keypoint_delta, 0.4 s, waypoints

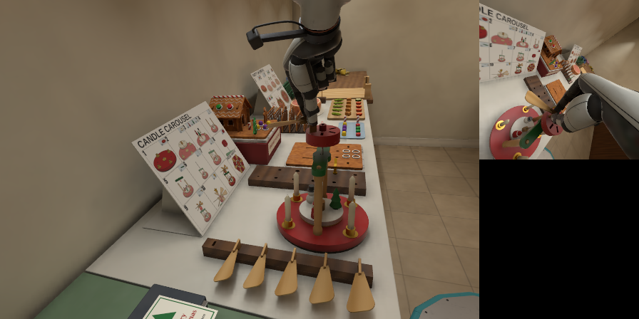R 138 183 614, 20 98 10, -10 -8 99, 0, tips 22 55 177, 24 76 178, 9 64 89, -14 61 79, -31 60 72. Base. Camera 485, -4 41 91, 100 10 0

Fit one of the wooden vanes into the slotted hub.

R501504500499501501498501501t503514496i503486494m500500500r500500500l501500500
